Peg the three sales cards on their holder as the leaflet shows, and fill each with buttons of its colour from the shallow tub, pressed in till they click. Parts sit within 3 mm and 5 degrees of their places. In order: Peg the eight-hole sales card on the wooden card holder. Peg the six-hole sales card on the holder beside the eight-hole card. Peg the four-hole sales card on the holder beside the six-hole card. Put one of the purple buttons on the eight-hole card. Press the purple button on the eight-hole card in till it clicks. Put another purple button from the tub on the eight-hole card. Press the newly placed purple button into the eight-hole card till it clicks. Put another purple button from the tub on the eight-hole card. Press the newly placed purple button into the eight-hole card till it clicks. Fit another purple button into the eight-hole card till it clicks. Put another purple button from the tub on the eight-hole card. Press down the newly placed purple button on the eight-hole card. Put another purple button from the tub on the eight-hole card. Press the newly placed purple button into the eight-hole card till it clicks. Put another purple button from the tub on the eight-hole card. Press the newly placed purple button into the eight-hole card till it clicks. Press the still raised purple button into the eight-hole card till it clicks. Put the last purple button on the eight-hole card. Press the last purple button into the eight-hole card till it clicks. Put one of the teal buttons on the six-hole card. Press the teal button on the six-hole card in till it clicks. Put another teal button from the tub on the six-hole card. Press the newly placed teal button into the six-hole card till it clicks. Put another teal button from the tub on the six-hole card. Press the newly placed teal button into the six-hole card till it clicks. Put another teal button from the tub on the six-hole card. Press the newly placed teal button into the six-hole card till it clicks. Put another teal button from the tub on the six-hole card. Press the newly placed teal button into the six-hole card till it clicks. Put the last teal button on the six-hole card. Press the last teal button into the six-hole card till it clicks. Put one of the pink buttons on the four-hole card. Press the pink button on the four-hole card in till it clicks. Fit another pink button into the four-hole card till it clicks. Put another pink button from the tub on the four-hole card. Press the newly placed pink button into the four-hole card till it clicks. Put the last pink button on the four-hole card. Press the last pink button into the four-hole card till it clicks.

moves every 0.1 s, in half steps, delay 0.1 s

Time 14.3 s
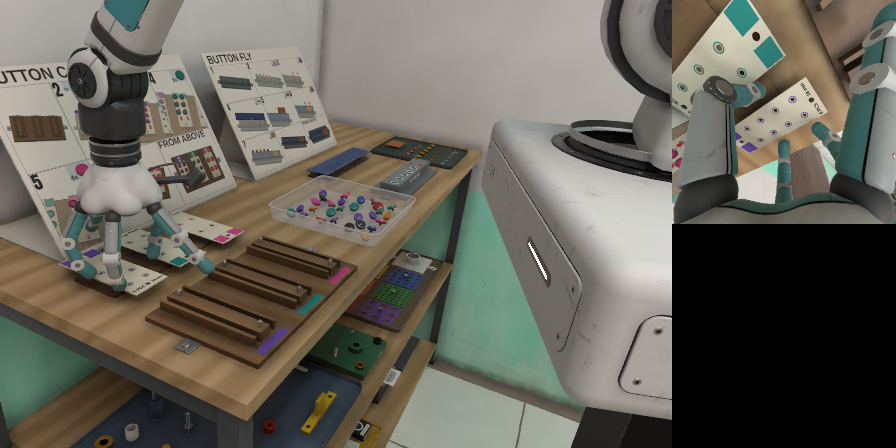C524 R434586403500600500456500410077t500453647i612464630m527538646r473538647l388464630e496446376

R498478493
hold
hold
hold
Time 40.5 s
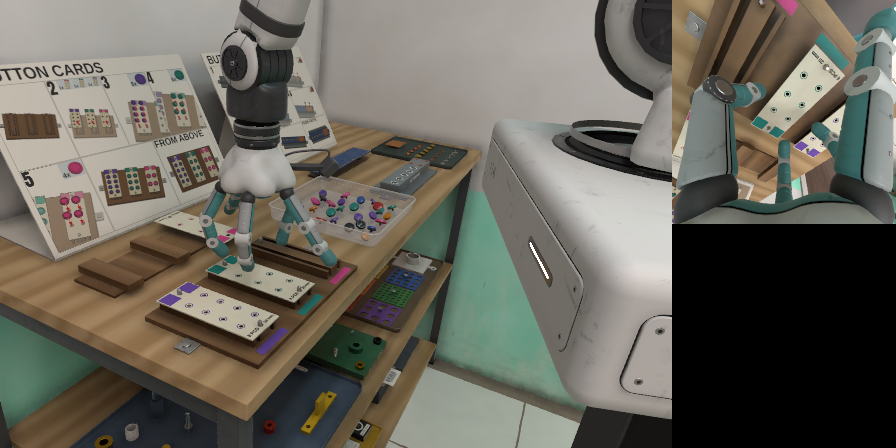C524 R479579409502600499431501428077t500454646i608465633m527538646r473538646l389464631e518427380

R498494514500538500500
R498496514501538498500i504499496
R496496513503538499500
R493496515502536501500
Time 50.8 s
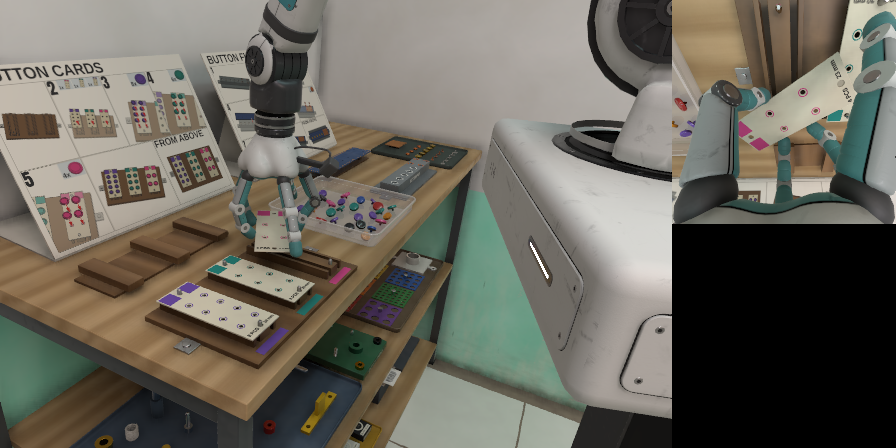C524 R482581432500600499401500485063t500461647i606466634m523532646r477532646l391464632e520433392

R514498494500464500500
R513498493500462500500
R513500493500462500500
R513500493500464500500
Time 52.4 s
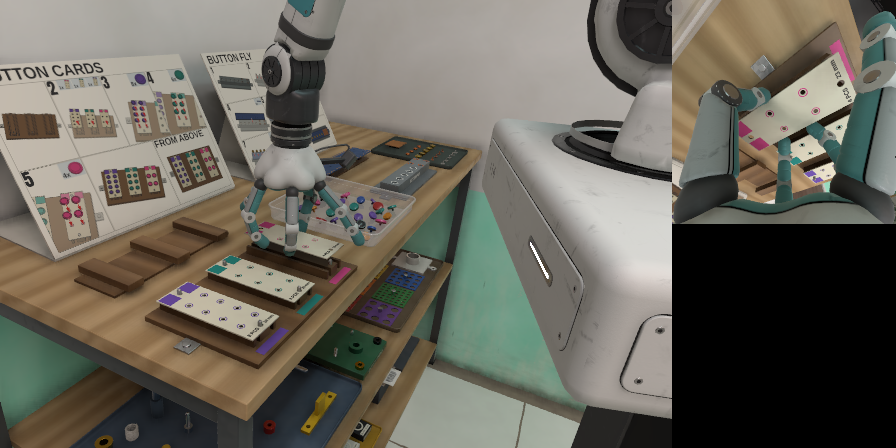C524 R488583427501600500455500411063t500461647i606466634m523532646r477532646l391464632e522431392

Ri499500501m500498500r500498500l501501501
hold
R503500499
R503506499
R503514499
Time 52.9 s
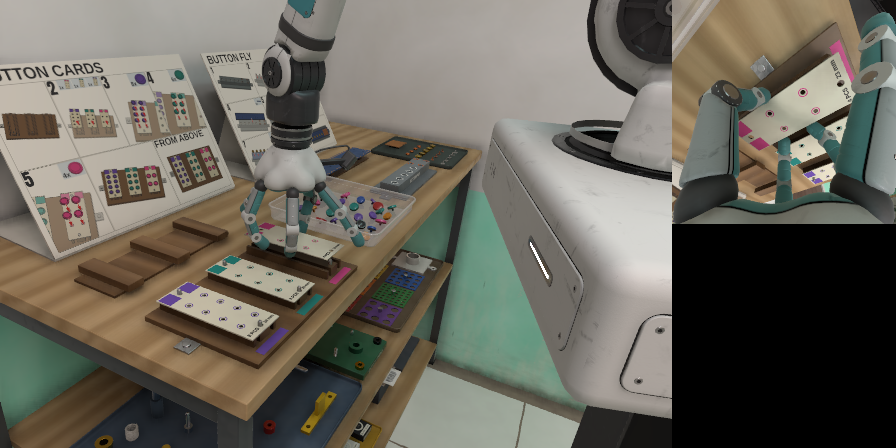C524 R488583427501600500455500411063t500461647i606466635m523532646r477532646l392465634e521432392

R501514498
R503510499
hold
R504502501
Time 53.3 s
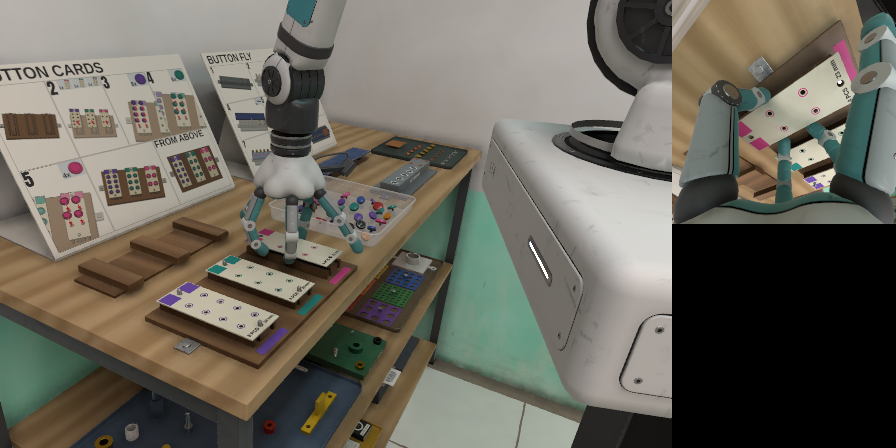C524 R488586427501600500455500411063t500461647i606466635m523532646r477532646l392465634e520433393

R501500498
R499502496
R501504498
R502506501
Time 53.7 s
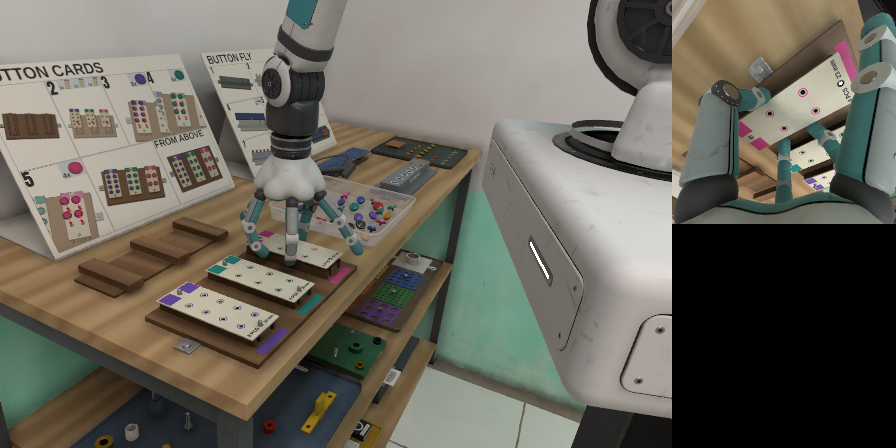C524 R488587427501600500455500411063t500461647i606466635m523532646r477532646l392465634e520434393

R502506501
R503506499
hold
hold
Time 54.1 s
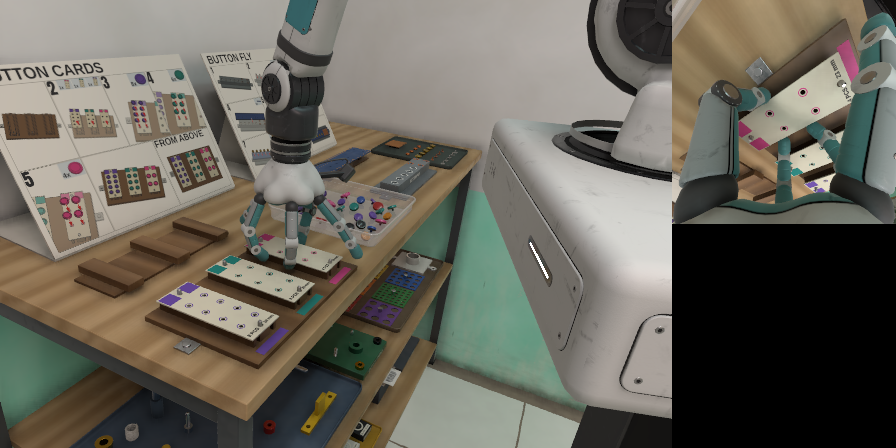C524 R488589427501600500455500411063t500461647i606466635m523532646r477532646l392465634e519435394

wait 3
R503500499
hold
hold
Rm499499500r500499500
Rt500501500m500499500
Rt500499500m501500500r500501500
Rm501501500
Rt500499500r499501500
Rt500499500m501501500r499501500
Rt500497500m502503500r497503500
Rt500494500i502499498m503504500r497504500l499499499
Ri505498496m503504500l497499497
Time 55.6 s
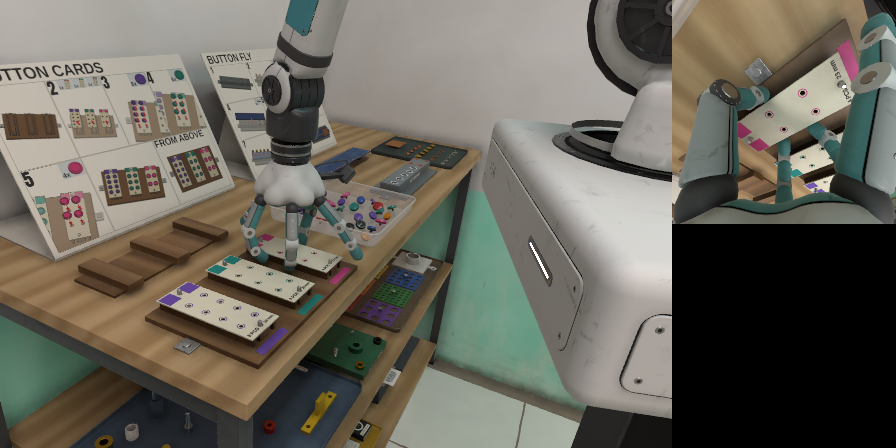C524 R488589427501600500455500411067t500459647i606466635m524533647r476534647l392465634e519435394

Ri506498495r498502500l496499497
Rr499501500l497499497
Ri503499497l498499498
Rl499499499
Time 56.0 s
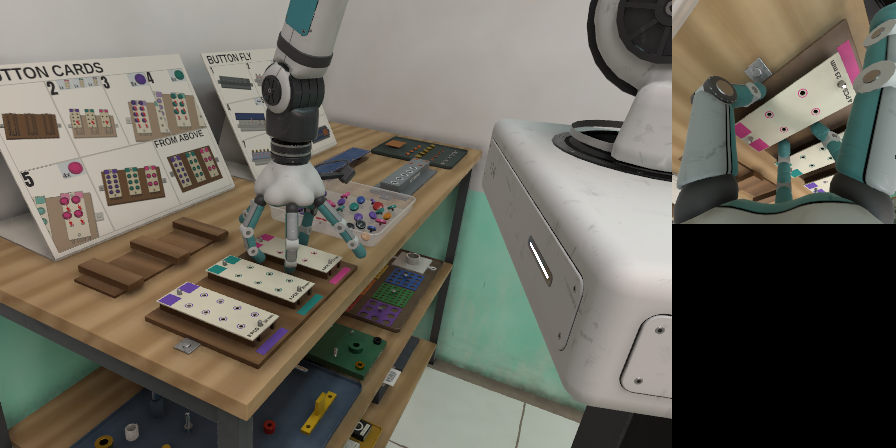C524 R488589427501600500455500411076t500453647i611464631m527537647r473537647l389464631e519435394

R503490499l497499497
R503478499
R503454499l498500498
R501438498
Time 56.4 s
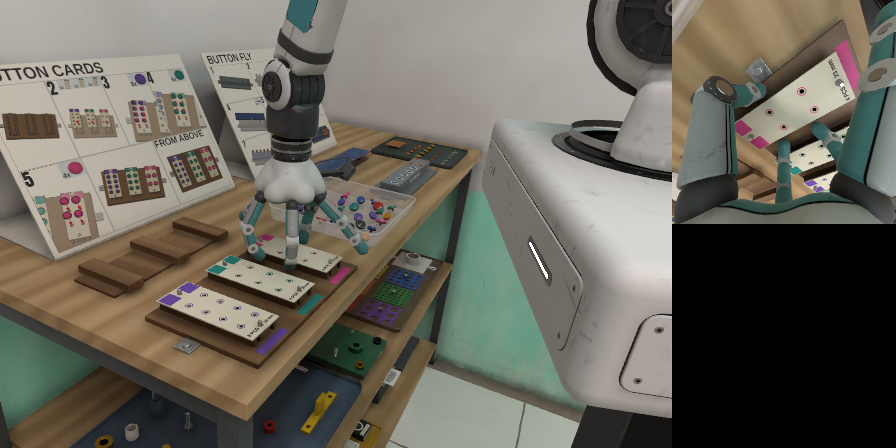C524 R488587427501600500455500411077t500453647i612463629m527537647r473537647l388464630e520433394

R501454498l498499498
R503482499
R502498501500500500500
Rl499500499
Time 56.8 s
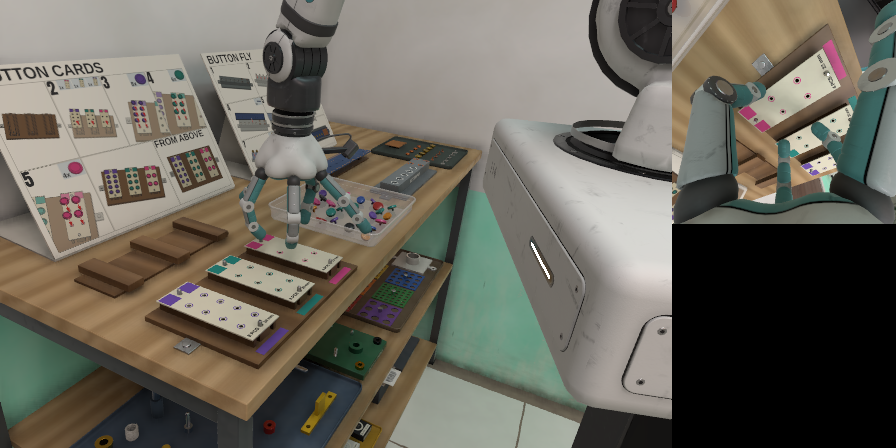C524 R489578427501600500455500411077t500453647i613463629m527537647r473537647l388463630e524428389

R504496501
R511482512503502499500
R522468530504504499500t500502500m499498500r501499500
R537466556507508498500t500506500m497496500r503496500
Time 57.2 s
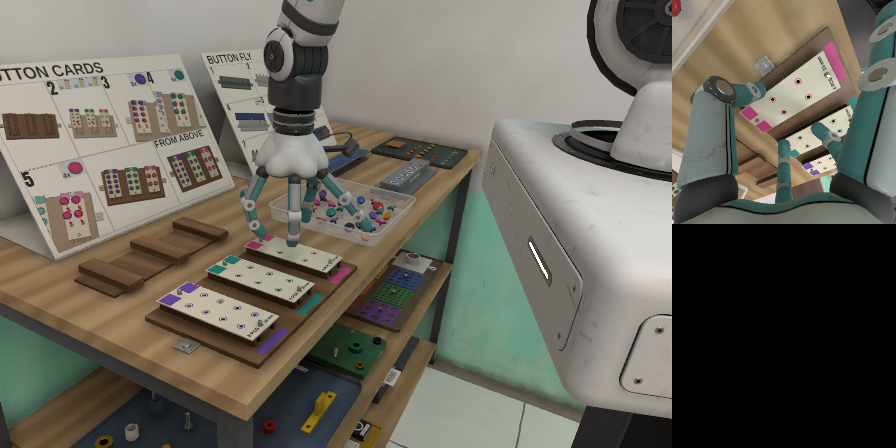C524 R489577428502600501455501411077t500453647i613463629m527537647r473537647l389464631e525427389

R552472575510510495500t500509500m495493500r505493500
R557478587511512493500t500511500m494491500r506491500
R556484589511512493500t500503499m499498499r501498499
R559492587511512493500t500513496i497501503m493491497r507491497l501500500
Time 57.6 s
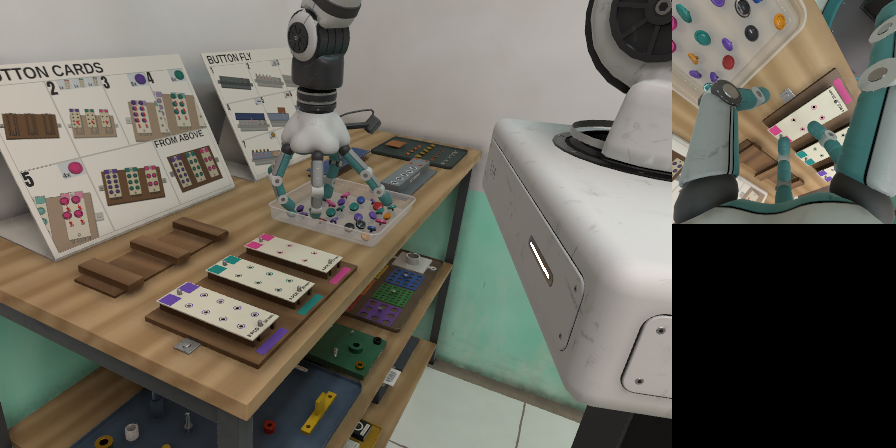C524 R499571443504600507449508414062t500462647i613463629m523532647r477532647l389464631e531425392

R559496587511510493500t500502500i501500500m499499500r501499500l498499498
R558498589511512493500t500503501m498498501r502498501
R557502587511512493500t500499501i501500499m500500501r500500501
R551506577511510493500t500512495i497501502m493491496r507491496l500500499
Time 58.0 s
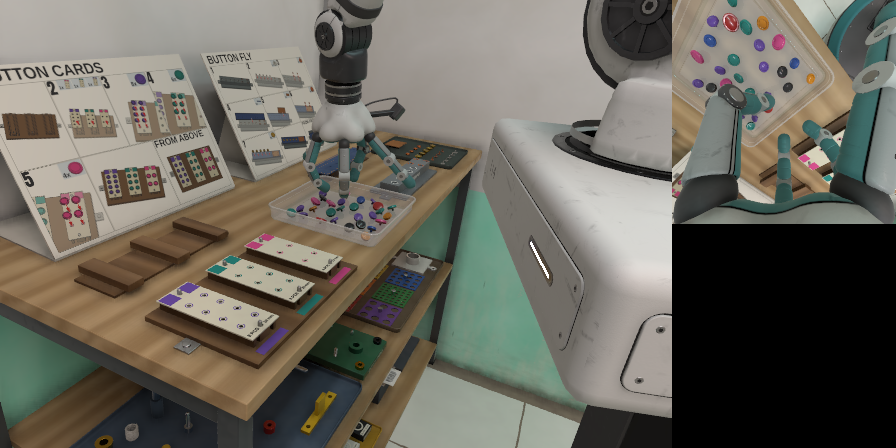C524 R512570465511599513441517421051t500468646i613463629m520528646r480528646l389464631e537430401

R541510563511508493500t500500501i501500499m500499500r500499500l499500499
R528514544508506496500t500503499i502499498m498498499r502498499
R517514526505504497500t500493503i502499498m503503502r497503502
R508508509i504499496l496499496
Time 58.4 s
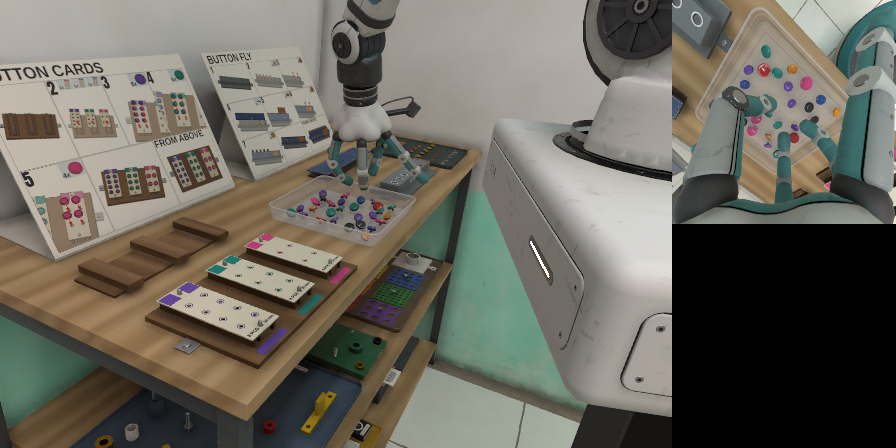C524 R520573477515597518438523425043t500472645i610464632m517524645r482524645l390464632e538434407

Rl497499497
R501498498
hold
hold
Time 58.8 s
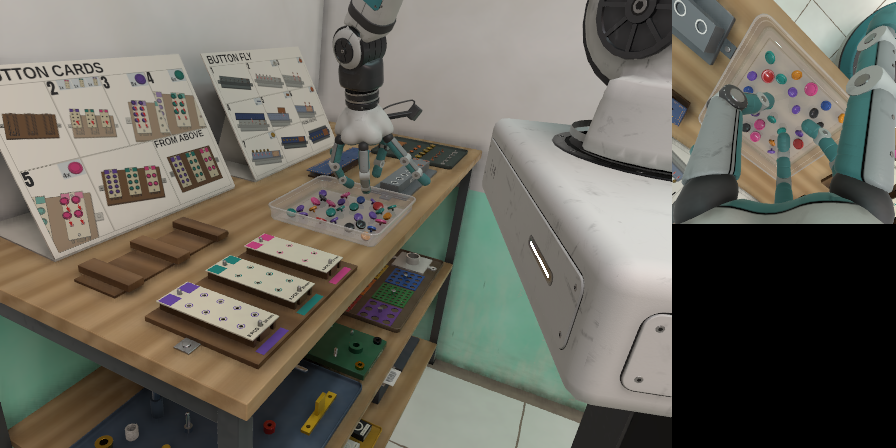C524 R521574478516597518438524426048t500468647i610465632m519526646r481526646l389464631e538435407

hold
R501498496
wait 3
R501492496500508500500
R501486496500516500500
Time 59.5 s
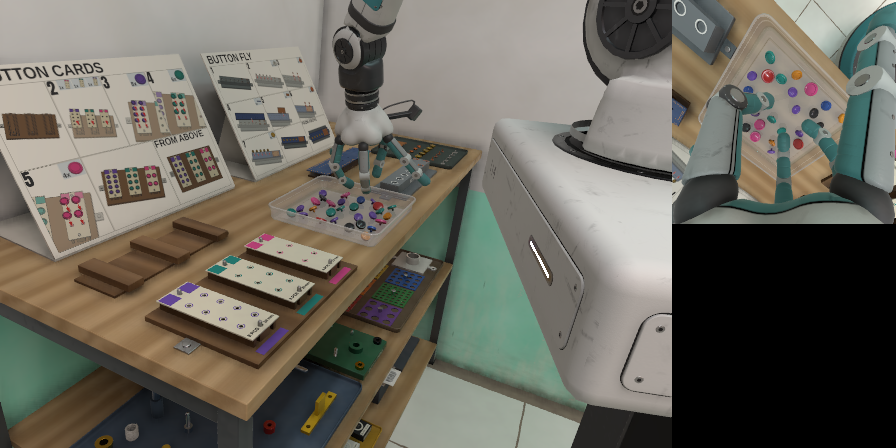C524 R521574478516597518437524426048t500468647i610465632m519526646r481526646l389464631e538435407

R503486497500526500500
R504490495500532500500
R504492493500536500500
R504492493500538500500
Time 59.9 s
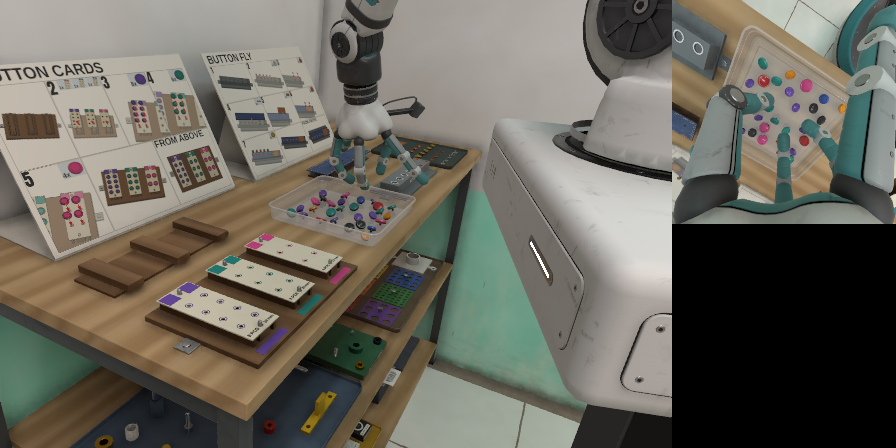C524 R521572477519597515424524440048t500468647i610465632m519526646r481526646l389464631e538434406

R504492493500538500500
R504492493500536500500
R504494493500536500500
R504494495500536500500
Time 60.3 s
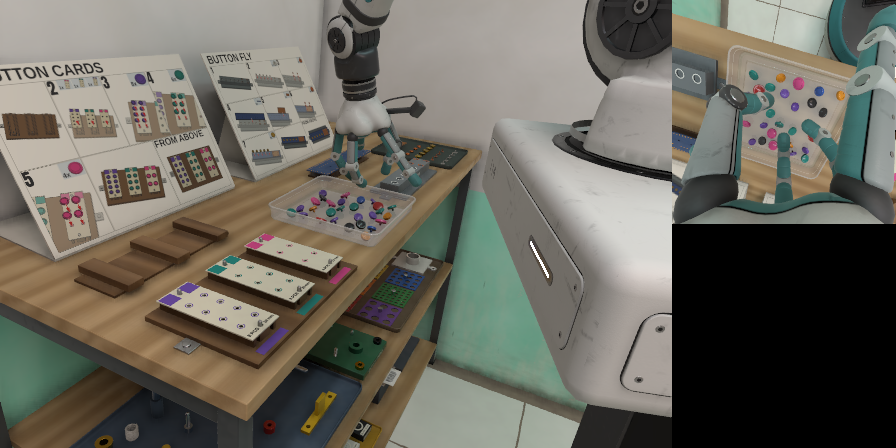C524 R522570476523597508409524466048t500468647i610465632m519526646r481526646l389464631e537435407

R504496493500536500500
R504498493500536500500
R502500492500538500500
R502500494500538500500
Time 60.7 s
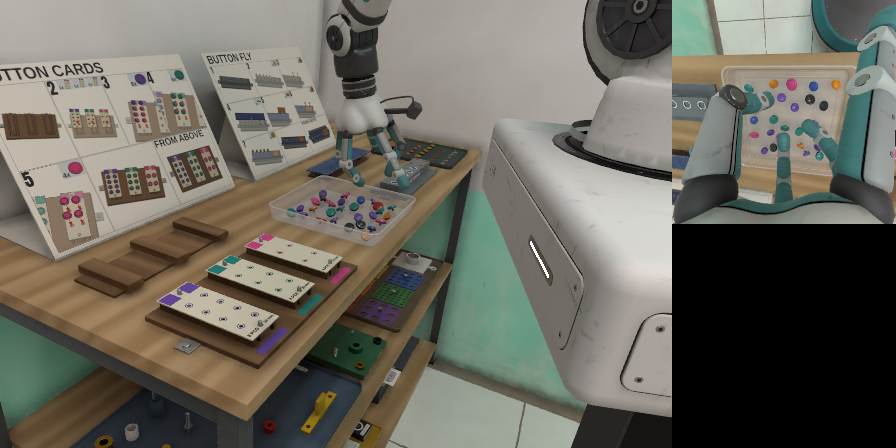C524 R523570475524597502403524493048t500468647i610465632m519526646r481526646l389464631e537437408

R502502494500536500500
R502502492500536500500
R502504492500536500500
R502504492500536500500
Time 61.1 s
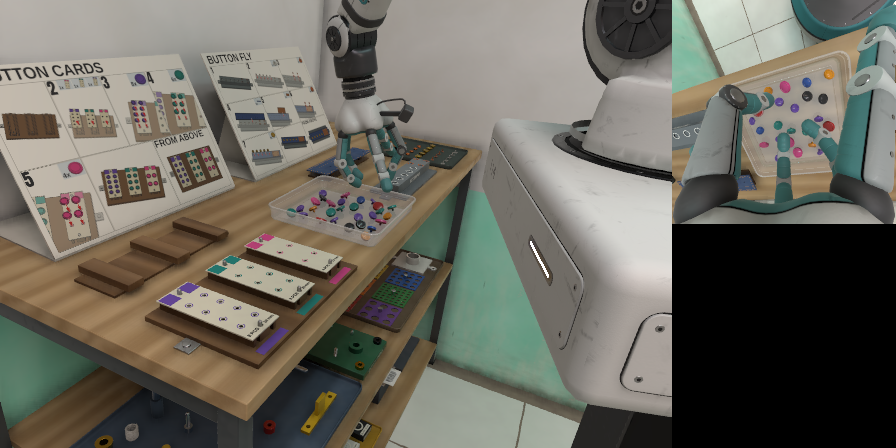C524 R523571474524597496404525516048t500468647i610465632m519526646r481526646l389464631e537438410

R500504494500536500500
R500506494500538500500
R500508494500538500500
R500506494501536503500
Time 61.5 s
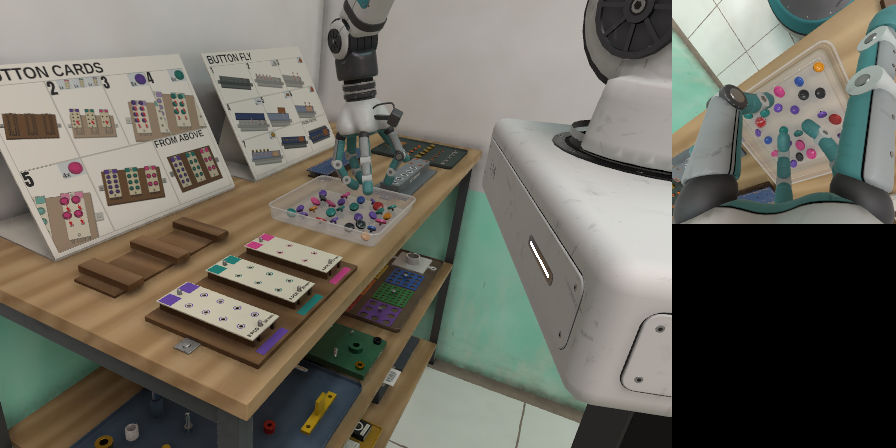C524 R523573472522597489412525542048t500468647i610465632m519526646r481526646l389464631e537440411

R500506494500536500500
R499506491500536500500
R498508493500536500500
R497508495500536500500
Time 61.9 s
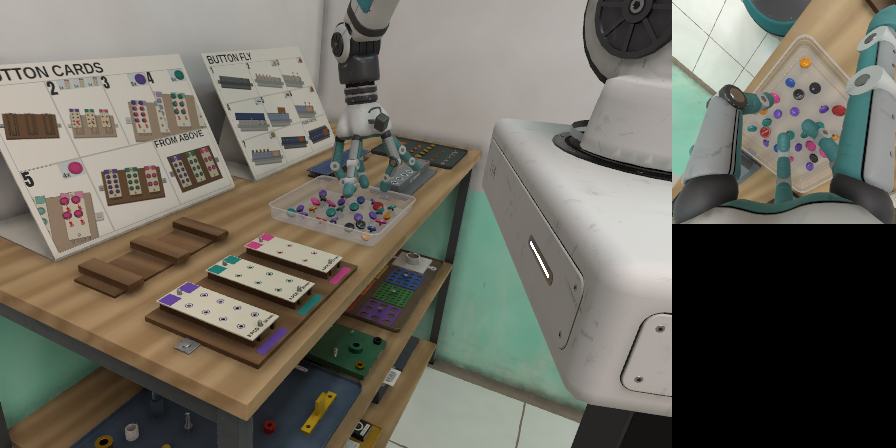C524 R522575471518597484429525566048t500468647i610465632m519526646r481526646l389464631e538443414

R499508496500538500500
R497506495499538502500
R497508495499536502500
R497508495500536500500
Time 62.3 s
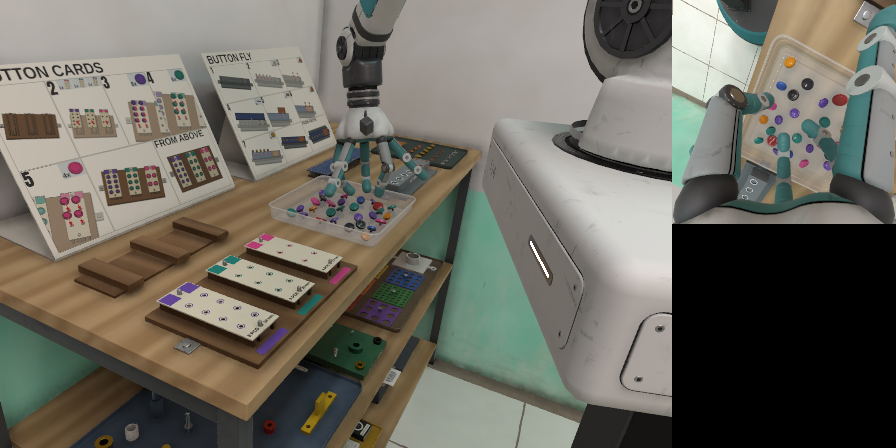C524 R521576470513597479447525581048t500468647i610465632m519526646r481526646l389464631e539444415

R497508495502536501500
R497508497502536501500
R497508497500536500500
R497508497500538500500
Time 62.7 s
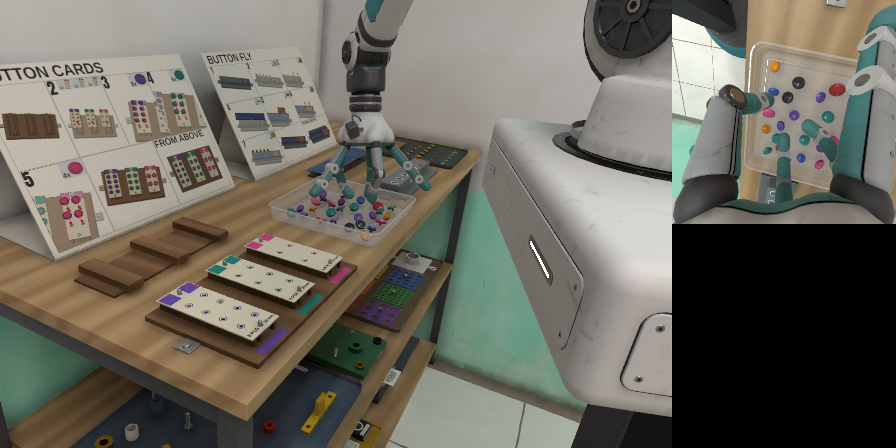C524 R520579470507597477474524593048t500468647i610465632m519526646r481526646l389464631e540446417

R497510497500536500500
R497510497500536500500
R496508499500532500500
R498506499501526503500
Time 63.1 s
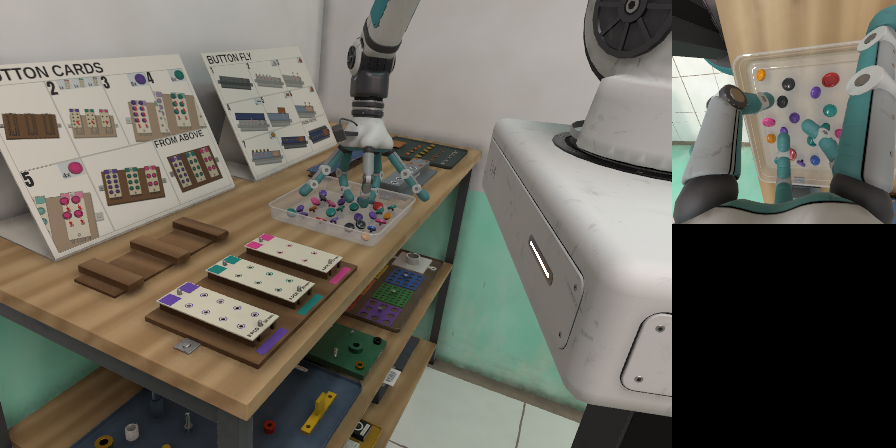C524 R519581470501597476497524597048t500468647i610465632m519526646r481526646l389464631e541447418

R499510497501520503500
R499512497500514500500
R501508498
R501502498
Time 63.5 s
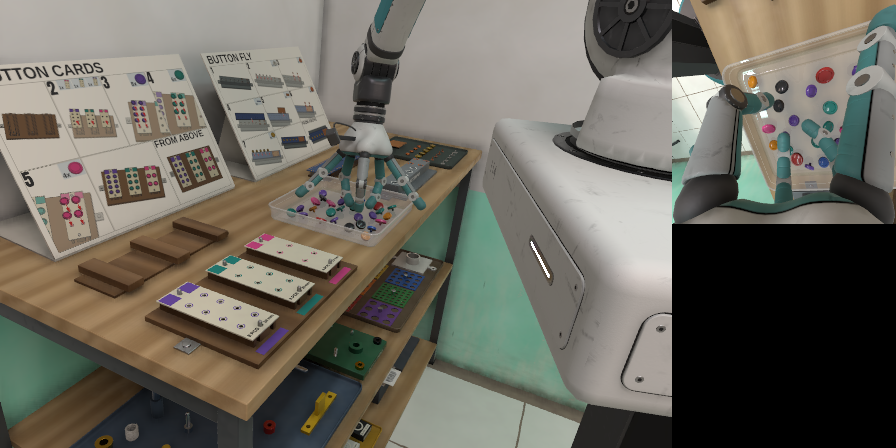C524 R518584470498597476510524596048t500468647i610465632m519526646r481526646l389464631e541448419

hold
hold
R500510492500506500500
R500524487500510500500
R499524489500508500500
